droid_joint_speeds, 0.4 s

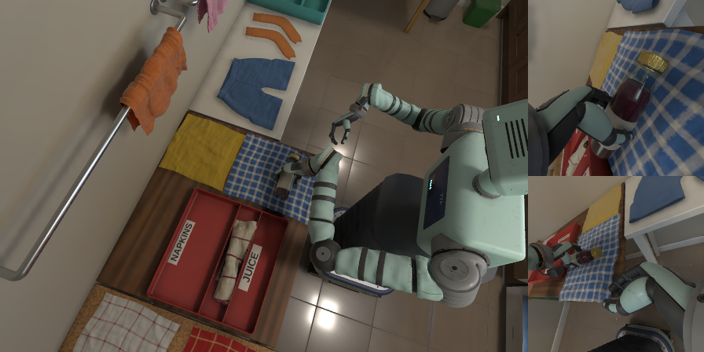R joints 5 35 8 126 107 -93 97, 386 -186 85, -20 94 -28, 82 0 -58, 15, tips 13 26 104, 18 53 105, 3 53 105. L joints 71 20 -63 94 70 -131 114, 523 13 39, 1 31 -95, -100 1 0, 43, tips 13 -13 105, 18 -68 105, 3 -69 105. Torso joints 201. Base. Camera 559 425 1024, 4 -38 -92, -95 -31 8

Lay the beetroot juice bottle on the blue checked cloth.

[0.00, 0.00, 0.00, 0.00, 0.00, 0.00, 0.00, 0.81, 0.000, 0.000, 0.000, 0.000, 0.000, 0.000, 0.000, 0.000, 0.000, -0.01, -0.01, -0.02, -0.01, -0.03, 0.03, -0.01, 0.64, 0.000, 0.000, 0.000, 0.000, 0.000, 0.000, 0.000, 0.000, 0.000, 0.000, 0.000, 0.000, 0.000]
